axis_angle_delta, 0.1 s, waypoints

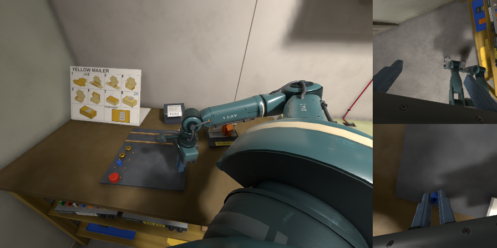R 338 -308 36, 9 19 -98, 89 -45 0, 14. L 403 420 359, 0 0 -100, 0 -100 0, 110. Base. Head -48 37. Camera 88 -65 500, 53 -59 -60, -74 -67 0

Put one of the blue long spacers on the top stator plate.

right position: 0.5 -3.3 4.3; gripper: 0.7
left position: 0.0 0.0 0.0
base: 0.0 0.0 0.1
head: 0.4 0.0
